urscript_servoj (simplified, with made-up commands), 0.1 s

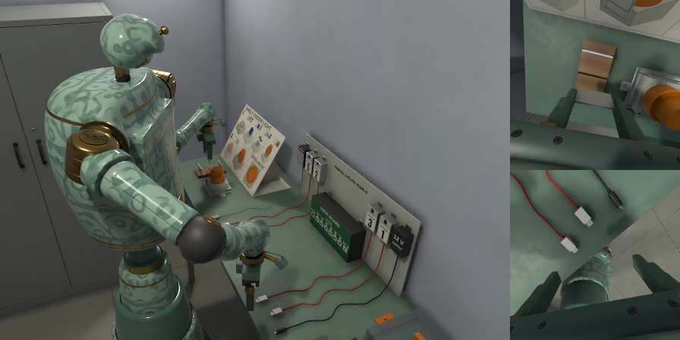R joints 75 31 -117 97 -131 68 -122, 382 -153 897, 0 0 -100, 0 -100 0, 110. L joints -6 19 71 89 59 -129 6, 100 645 914, -2 4 -100, 46 -89 -4, 55. Torso joints 483. Base. Camera 450 -973 1780, -7 86 -50, 100 9 1
right: servoj([1.3087, 0.5330, -2.0429, 1.6868, -2.2779, 1.1828, -2.1364])
right: rq_move(0)
left: servoj([-0.1100, 0.3319, 1.2361, 1.5569, 1.0276, -2.2432, 0.0975])
left: rq_move(127)
set_torso([0.483])
set_base([0.000, 0.000, 0.0000])

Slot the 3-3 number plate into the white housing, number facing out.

right: servoj([1.3086, 0.5338, -2.0427, 1.6868, -2.2776, 1.1820, -2.1370])
left: servoj([-0.0872, 0.1923, 1.2679, 1.8145, 1.0919, -2.4756, 0.2280])
left: rq_move(137)
